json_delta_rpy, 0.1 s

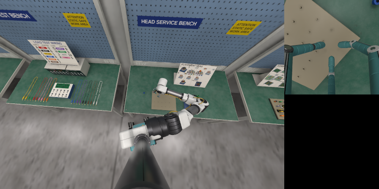R 387 -317 97, 1 1 -100, 97 -24 0, 35, tips 0 -24 199, 21 12 200, -21 12 200. Base. Camera 29 -27 1180, 35 -9 -93, -26 -96 -1

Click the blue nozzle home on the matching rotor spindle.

{"arm": {"position": {"x": 12.5, "y": 19.0, "z": -4.8}}}
